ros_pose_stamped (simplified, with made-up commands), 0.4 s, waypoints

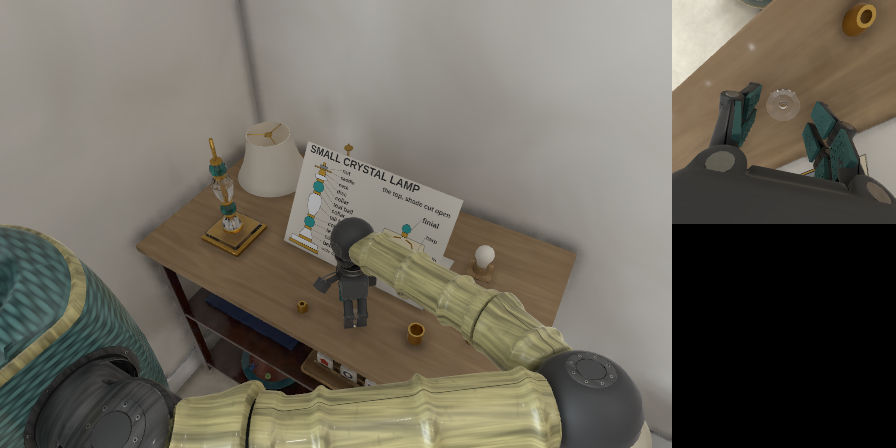R 559 -222 47, 0 0 -100, 76 65 0, 64. Base. Camera 30 -544 943, 58 40 -71, 54 -84 -3
pose: {position: {x: 0.5586, y: -0.2216, z: 0.0475}, orientation: {x: 0.421, y: 0.907, z: 0.002, w: 0.000}}
gripper: {position: 0.0637}
base: {forward: 0.0000, left: 0.0000, turn_left: 0.000}

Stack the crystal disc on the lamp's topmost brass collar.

pose: {position: {x: 0.5596, y: -0.2242, z: 0.0205}, orientation: {x: 0.421, y: 0.907, z: 0.003, w: 0.000}}
